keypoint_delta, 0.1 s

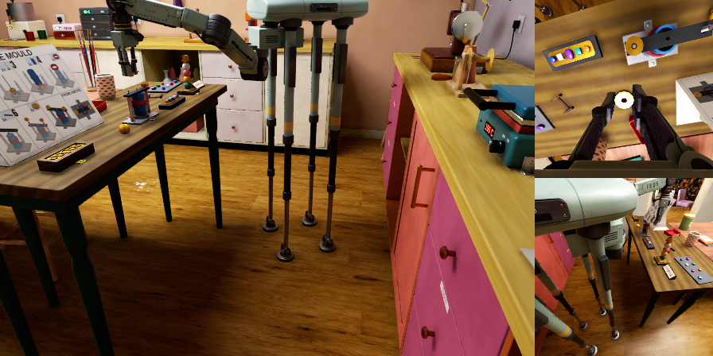R -537 254 1504, 0 100 1, -45 1 -89, 26. Base. Camera 1285, 0 43 90, 100 1 0

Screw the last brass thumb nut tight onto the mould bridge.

R514500442485499479514499523 B500500500
